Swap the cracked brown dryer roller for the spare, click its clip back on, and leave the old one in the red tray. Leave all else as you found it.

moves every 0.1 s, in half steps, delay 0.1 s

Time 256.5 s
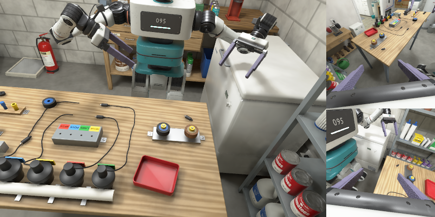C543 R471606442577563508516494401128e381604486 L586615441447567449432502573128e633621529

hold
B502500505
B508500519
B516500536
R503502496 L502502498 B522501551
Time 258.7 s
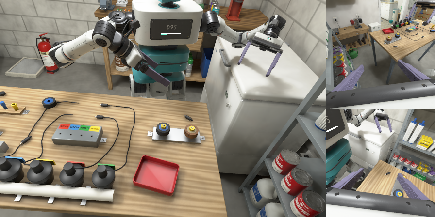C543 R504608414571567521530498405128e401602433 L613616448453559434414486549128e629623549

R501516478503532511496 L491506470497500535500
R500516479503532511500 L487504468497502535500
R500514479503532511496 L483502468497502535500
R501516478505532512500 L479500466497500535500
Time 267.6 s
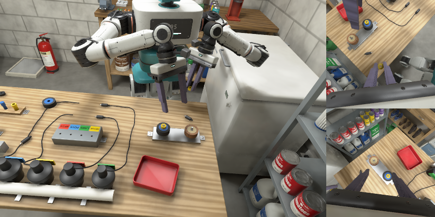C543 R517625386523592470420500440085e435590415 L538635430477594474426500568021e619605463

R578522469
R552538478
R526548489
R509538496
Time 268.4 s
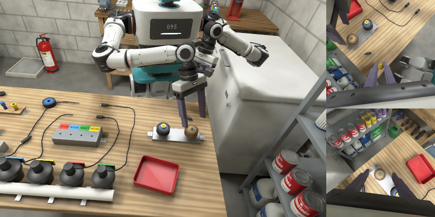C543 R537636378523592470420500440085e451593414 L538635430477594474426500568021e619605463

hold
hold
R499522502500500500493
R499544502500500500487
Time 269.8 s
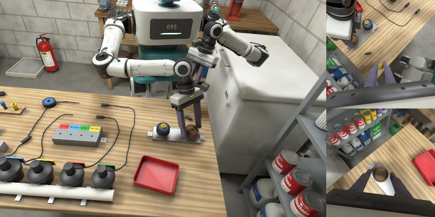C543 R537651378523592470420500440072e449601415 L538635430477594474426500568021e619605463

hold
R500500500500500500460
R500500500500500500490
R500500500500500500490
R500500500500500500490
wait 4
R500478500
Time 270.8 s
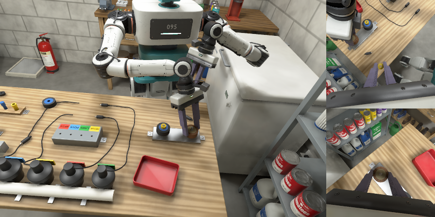C543 R537651378523592470420500440054e449601415 L538635430477594474426500568021e619605463

R500454500
R500438500
R496430495
R483424480500502500500
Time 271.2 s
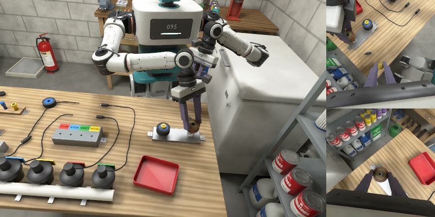C543 R537640378523592470420500440054e450596414 L538635430477594474426500568021e619605463

R470424459500506500500
R452448436500514500500
R441476419500518500500
R436494412500520500500
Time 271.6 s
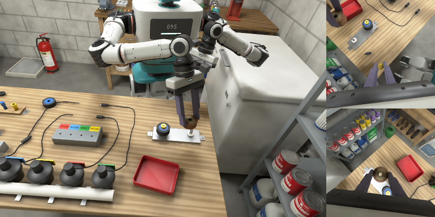C543 R530627369521593469417500444054e448588414 L538635430477594474426500568021e619605463

R436498412500520500500
R436498412498518499500
R436502412497518501500
R437512414497520501500
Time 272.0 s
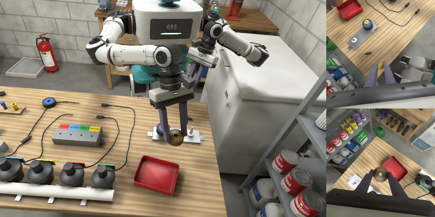C543 R514626347516593466409501458054e446586414 L538635430477594474426500568021e619605463

R444526423497520501500
R460550443497512501500
R477570467
R491560486
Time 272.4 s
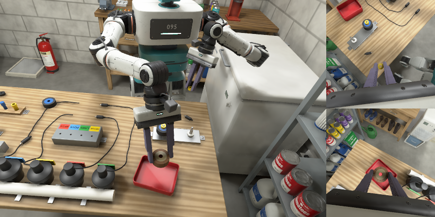C543 R503635332512593464405500469054e449587414 L538635430477594474426500568021e619605463

R497536496500500500500
R502516501
R502510501
hold
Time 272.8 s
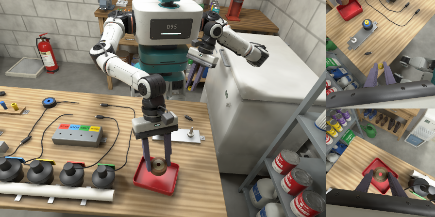C543 R503642331512593464405500469054e449591414 L538635430477594474426500568021e619605463

hold
hold
hold
R496522503
R494546506
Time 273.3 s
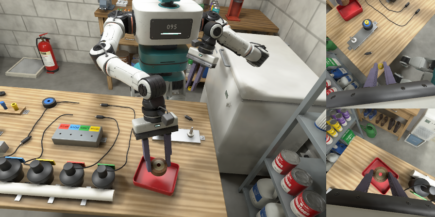C543 R503643331512592464405500469054e449591414 L538635430477594474426500568021e619605463

R495558504
R499552502
R502538501
R500524500500500500512
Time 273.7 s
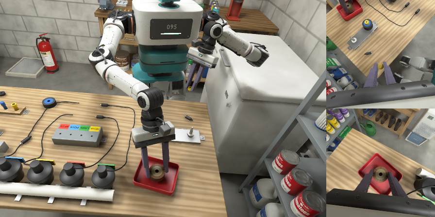C543 R502655332512593464405500469054e447597415 L538635430477594474426500568021e619605463

R500514500
R500504500
hold
hold
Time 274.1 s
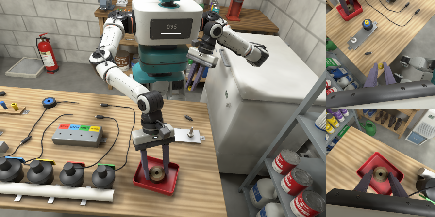C543 R502657332512593464405500469066e447599415 L538635430477594474426500568021e619605463

hold
hold
hold
R500474500
R500446500
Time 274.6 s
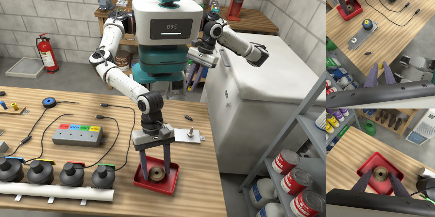C543 R502657332512593464405500469066e447599415 L538635430477594474426500568021e619605463

R500428500
R499422502
R491418509
R474420518500502500503
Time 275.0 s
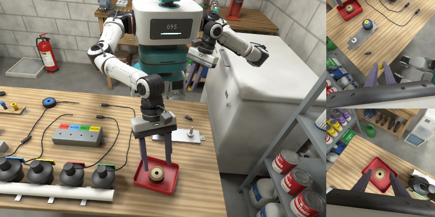C543 R502640332512593464405500468066e447592414 L538635430477594474426500568021e619605463

R445440534500514500500
R422466549503524499500
R411486557503526499500
R409498560503524499500
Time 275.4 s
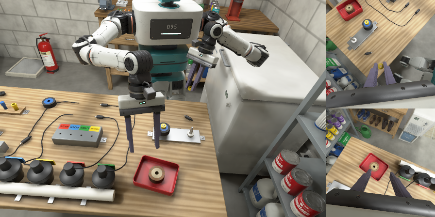C543 R488629341508593463402500480069e434587416 L538635430476594474426500568021e619605463

R408504562503522499500
R406504561504522500504
R406502561504524502500
R408504562504524502500
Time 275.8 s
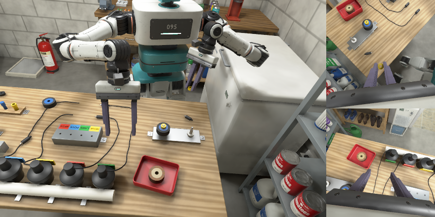C543 R468628354502593463400501498073e413589423 L538635430476594474426500568021e619605463

R408504562503524499500
R408502562503524499500
R406502561504522500500
R409502560504522500504
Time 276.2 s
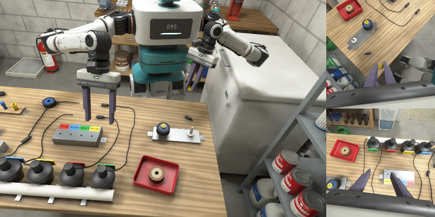C543 R447629368495593464401501516073e397590435 L538635430476594474426500568021e619605463

R408502562503524499500
R408502562502524501506
R408500562504524502500
R408502562504522500507
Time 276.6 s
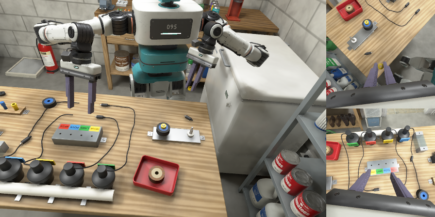C543 R427629382489593466406501533079e383589452 L538635430477594474426500568021e619605463

R409502560503522499500
R409500560502524501500
R411500561502524501500
R410500563503522499503e483488591
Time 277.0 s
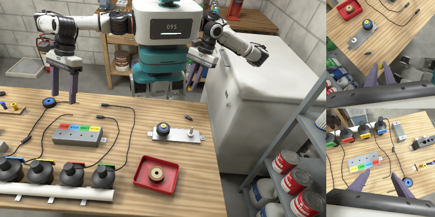C543 R407629396484594470413501549080e375586472 L538635430477594474426500568021e619605463

R410500563503522499500e490490592
R409502560502522501500e496494584
R411508561502524501500e502494582 L500500500
R418518556502524501500e506488574
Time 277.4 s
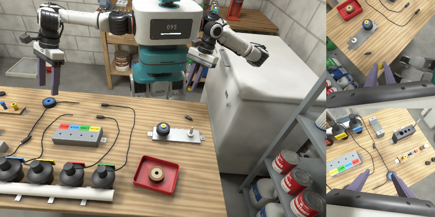C543 R386629410479594474423501564083e372583492 L538635430477594474426500568021e619605463

R442544541502516501500e508492554
R466566521502506501503
R486558509
R496536503
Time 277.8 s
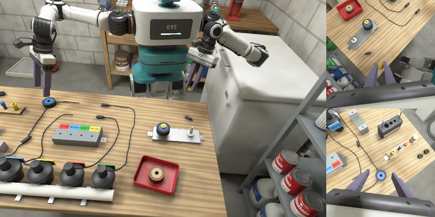C543 R375640417477595477429500571083e374582505 L538635430477594474426500568021e619606463

R500516500
R500508500500500500503
hold
hold
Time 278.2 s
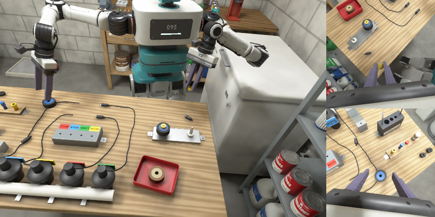C543 R375644417477594477429500571086e374581506 L538635430477594474426500568021e619606462

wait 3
R504520509500500500494
R508540518500500500486
R503548515
R502550505
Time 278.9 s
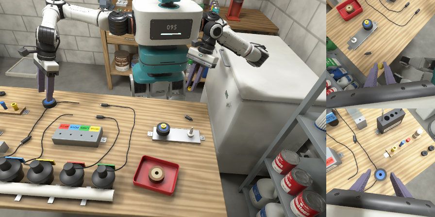C543 R376648419477594477429500571072e374581508 L538635430477594474426500568021e619606462

R500542500
R500530500
R500514500
hold
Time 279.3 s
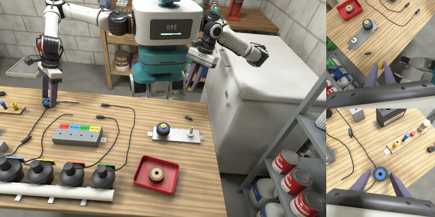C543 R376657420477595477429500571072e374580507 L538635430477594474426500568021e619606462

R500500500
R500500500500500500460
R500500500500500500460
R500500500500500500460
R500500500500500500460
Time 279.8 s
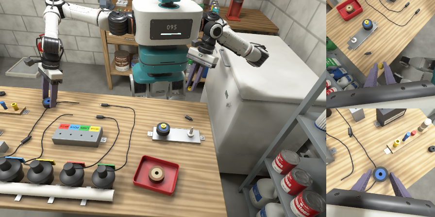C543 R376658420477594477429500571057e374580507 L538635430477594474426500568021e619606462

R500500500500500500490
R500500500500500500490
R500500500500500500490
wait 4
R500474500e501508503
R500444500
R500418500
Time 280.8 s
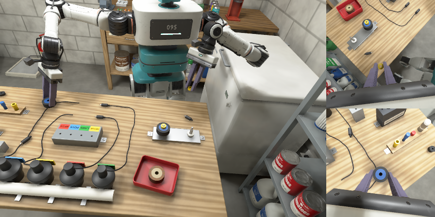C543 R376656420477594477429500571054e374581508 L538635430477594474426500568021e619606462

R504404500
R521402495500498500500
R541412488500494500500e492512464
R569440480500484500500
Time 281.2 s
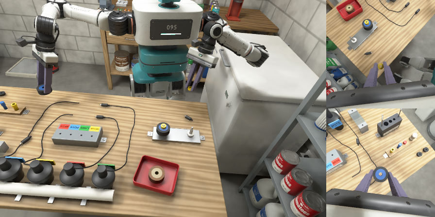C543 R378635420477594476429500570054e374581508 L538635430477594474426500568021e619606462

R592468472500474500500
R602488470500470500500
R606498470501470498500
R606502470501472498500
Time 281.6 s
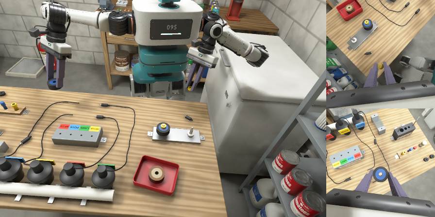C543 R396626414481594473418500557054e373583495 L538635430477594474426500568021e619606462

R606502470500474500500
R605500472500474500500
R604500471499472497500
R606500470499472497500
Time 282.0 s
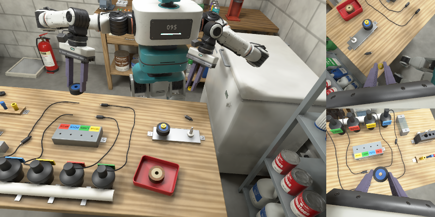C543 R420627408487594470408499539054e374585474 L538635430477594474426500568021e619606462

R605500472500472500500e538514398
R605500472500472500500e548508401
R605500472500474500500e553506408
R605500472499474497500
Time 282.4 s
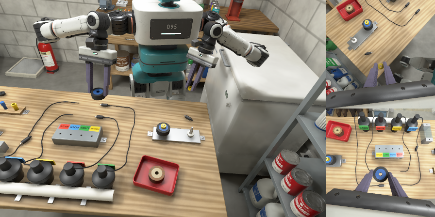C543 R441627402493595468402499521054e383588452 L538635430477594474426500568021e619605463

R605500472499472497500
R605500472498472499500e566494431
R605500472500472500500e570486437
R605498472498472499500e574492442
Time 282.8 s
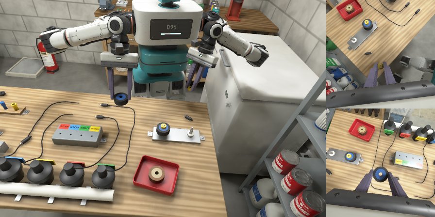C543 R467627395501595468400500497054e398589434 L538635430477594474426500568021e619605462

R606498475499472497500e575498449
R604500474499474497500e578498455
R605500472498474499500e581494464
R604500474498472499500
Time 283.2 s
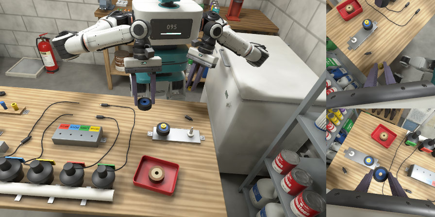C543 R488626390507595469402500479054e416587422 L538635430477594474426500568021e619605463

R605498472499472497500
R605498472499472497500
R604500474498472499500
R604504474498472499500
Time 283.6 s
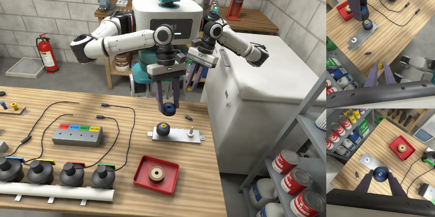C543 R514627383514595471410500456054e435586415 L538635430477594474426500568021e619605462

R597514475499474497500
R571540481499482497500
R540562489498490499500
R514554494
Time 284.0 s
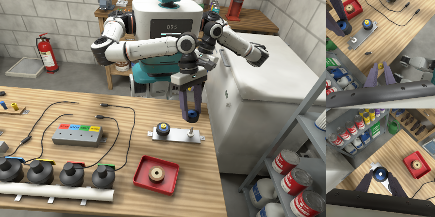C543 R535631379519595474420500441054e452587414 L538635430477594474426500568021e619605462

R503534499
R498518499
R498510499
hold
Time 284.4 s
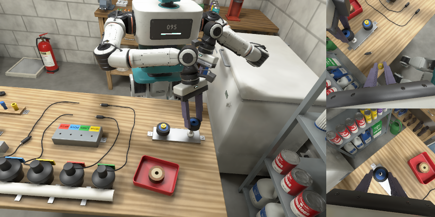C543 R537640378520594474421500439054e452591414 L538635430477594474426500568021e619605463

hold
hold
R499508502
R499518502
R500524500
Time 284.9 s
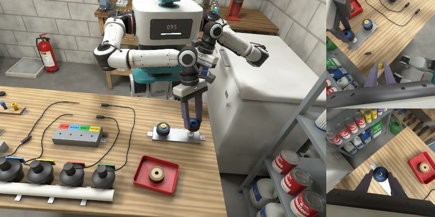C543 R537641378520594474421500439054e452592414 L538635430477594474426500568021e619605463

R500524500
R500524500
R500526500
R500524500
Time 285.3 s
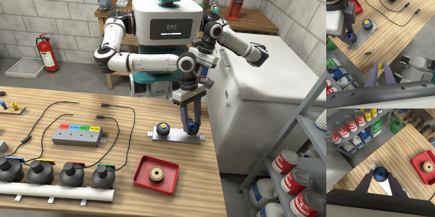C543 R537646378520594474421500439054e452595414 L538635430477594474426500568021e619605463

R500522500
R500514500
hold
hold
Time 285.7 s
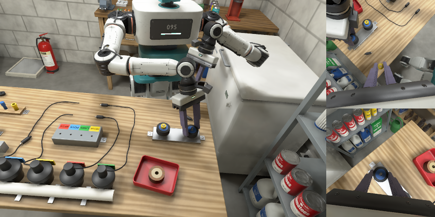C543 R537651378520594474421500439054e451597414 L538635430477594474426500568021e619605463

R500502500500500500520
hold
hold
R500500500
R500484500
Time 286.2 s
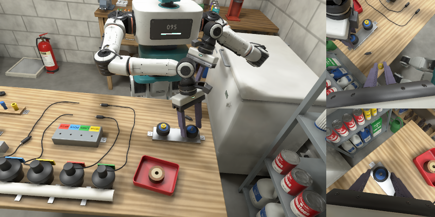C543 R537651378520594474421500439074e451597414 L538635430477594474426500568021e619605463

R500460500
R499432502
R497412501
R479408505500500500503
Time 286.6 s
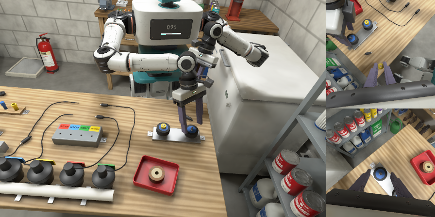C543 R537643378520594474421500439074e451593414 L538635430477594474426500568021e619605463

R450418512
R424442516500500500506
R406474518
R398494521502500501508 L499500488
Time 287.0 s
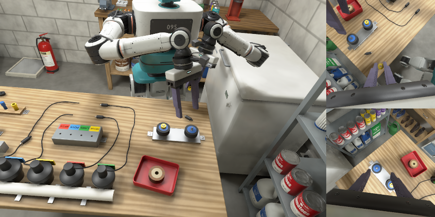C543 R527625380520594473421500439076e443585414 L538635430476594474426500568021e619605463

R397500523 L499500468
R408502519 L496500444
R431504515 L497498421
R459504510 L497498408
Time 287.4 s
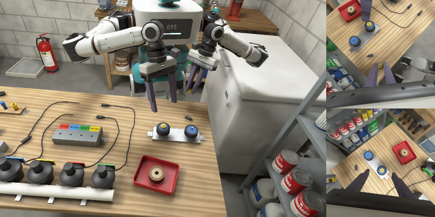C543 R505624385520594473421500439084e423587419 L537635423477594475426500568021e618605461

R483502502 L497500403
L497500403
L497498403
L494498404
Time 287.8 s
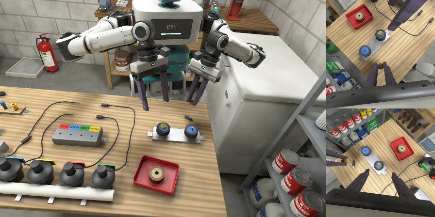C543 R499624386520594474421500439084e418587421 L537635402477594475426499568021e611603455

L495498402
L497508417
L498526440
L498534465
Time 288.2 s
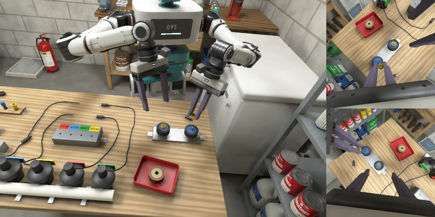C543 R499624386520594474421500439084e418587421 L536635384477594476427499568021e601599448

L500528487
L499516497
L499508502
L499506502
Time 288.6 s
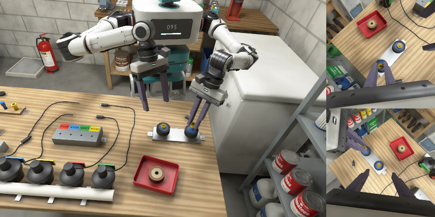C543 R499624386520594474421500439084e418587421 L536642377477594474426500568021e599601448

hold
hold
hold
L500510500
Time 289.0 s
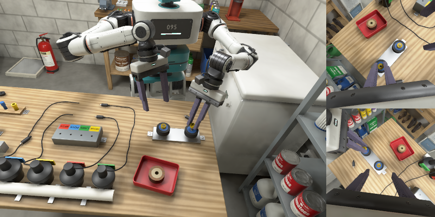C543 R499624386520594474421500439084e418587421 L536642377477594474426500568021e599602448

L500520500
L502528501
L502530501
L500532500
